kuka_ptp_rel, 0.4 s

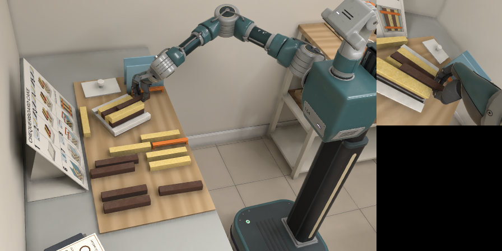R joints 100 56 -113 88 60 -81 104, 604 -389 85, 2 3 -100, 40 -92 -2, 17, tips 15 30 124, 24 62 125, 6 62 125, -10 43 56, -22 42 51. Torso joints 635. Base. Camera 907 832 1128, -29 -67 -68, -95 31 10

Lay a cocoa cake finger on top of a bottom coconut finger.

PTP_REL {A1 -0.69, A2 -0.20, A3 -0.03, A4 -0.30, A5 -0.31, A6 0.51, A7 0.35}
GRIP(2.3)
